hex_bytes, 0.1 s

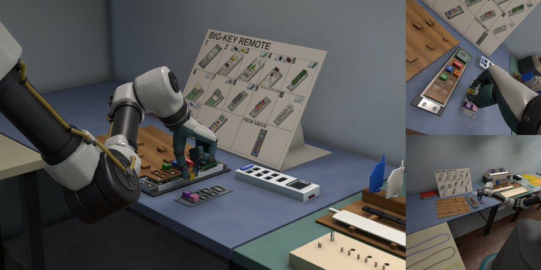R -30 531 1344, -6 100 -4, 76 7 64, 2, tips 15 34 124, 16 59 126, 7 43 71, -10 41 63, -21 39 57. Base. Camera 582, 0 32 95, 100 1 0

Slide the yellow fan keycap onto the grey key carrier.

77080382E800800800FFF800800800800800800800800800800800800800800800800800800
